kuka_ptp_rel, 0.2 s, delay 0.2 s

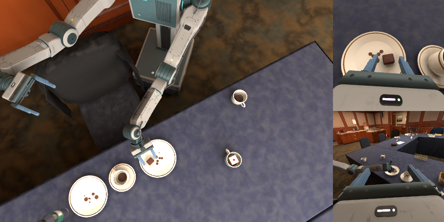R joints 92 14 26 82 -103 114, 810 -216 1180, 10 97 -22, 100 -9 3, 110. L joints 68 -11 31 -41 -74 -121, 908 206 794, 48 51 -72, 73 -68 0, 60. Torso joints 546. Camera 909 312 1929, -24 -8 -97, -29 96 -1

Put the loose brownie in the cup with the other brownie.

R: PTP_REL {A1 0.04, A2 -0.02, A3 -0.11, A4 -0.04, A5 0.01, A6 -0.06}
L: PTP_REL {A1 0.06, A2 0.03, A3 -0.19, A4 -0.06, A5 0.04, A6 0.05}
L: GRIP(33.1)
